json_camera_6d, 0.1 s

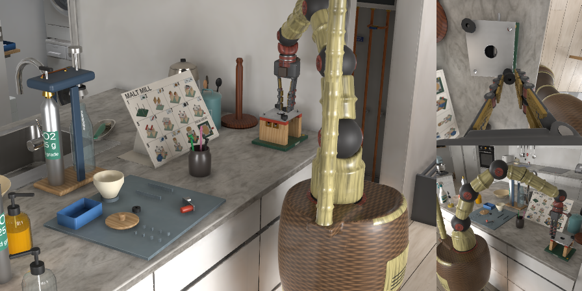R 264 -156 2629, 0 94 35, 87 18 -46, 26. Base. Camera 990, 0 -93 -36
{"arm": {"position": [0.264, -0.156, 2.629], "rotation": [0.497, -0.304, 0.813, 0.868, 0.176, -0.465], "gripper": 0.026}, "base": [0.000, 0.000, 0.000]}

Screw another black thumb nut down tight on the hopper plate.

{"arm": {"position": [0.295, -0.173, 2.677], "rotation": [0.347, -0.342, 0.873, 0.938, 0.127, -0.323], "gripper": 0.016}, "base": [0.000, 0.000, 0.000]}
